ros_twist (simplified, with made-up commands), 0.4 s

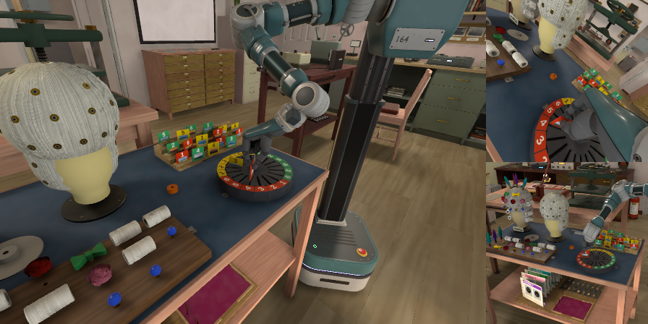R 400 -430 95, 10 -11 -99, -24 -97 8, 0, tips 15 40 124, 17 53 125, 7 45 63, -10 42 56, -22 42 51. Base. Camera 943 -396 414, -86 -9 -50, -13 99 4

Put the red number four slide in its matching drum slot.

twist: {linear: {x: -0.004, y: -0.001, z: -0.004}, angular: {x: -0.03, y: 0.02, z: -0.01}}
gripper: {position: 0.000}
thumb: {thumb_x: 0.000, thumb_y: 0.000, thumb_z: 0.000}
index: {index_x: 0.000, index_y: 0.000, index_z: 0.000}
middle: {middle_x: 0.000, middle_y: 0.000, middle_z: 0.000}
ring: {ring_x: 0.000, ring_y: 0.000, ring_z: 0.000}
little: {little_x: 0.000, little_y: 0.000, little_z: 0.000}
cmd_vel: {linear: {x: 0.000, y: 0.000}, angular: {z: 0.000}}
